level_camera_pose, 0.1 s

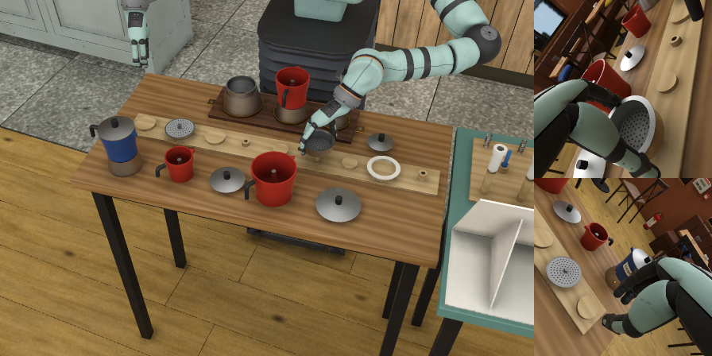R -308 816 1178, 0 100 0, -3 0 -100, 24, tips 13 21 104, 18 57 105, 4 58 105. L 109 925 994, -7 100 -5, 83 9 55, 81, tips 13 11 103, 18 -86 105, 4 -89 105. Base. Camera 1788, -1 73 69, 100 1 0
R423704545500600500497500400024t500500500i500500500m500500500 L527731498493600495583509555081t500500500i500500500m500500500 B500500500

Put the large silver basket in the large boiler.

L527731498493600495583509555074t500490502i500498500m500510500
